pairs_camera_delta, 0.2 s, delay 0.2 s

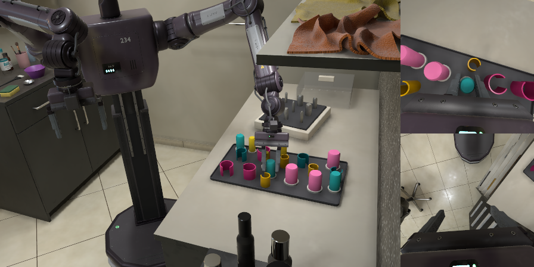R -321 -13 999, 9 87 49, 97 -19 17, 110. L 237 116 1242, -3 100 3, -97 -4 24, 32. Base. Camera 780, -9 -87 -49

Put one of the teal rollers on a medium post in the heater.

R: position x=+0 y=+0 z=+0 rotation rx=+0.0 ry=+0.0 rz=-0.1 | L: position x=+0 y=+0 z=+0 rotation rx=+0.0 ry=+0.2 rz=-0.4 grip=-6
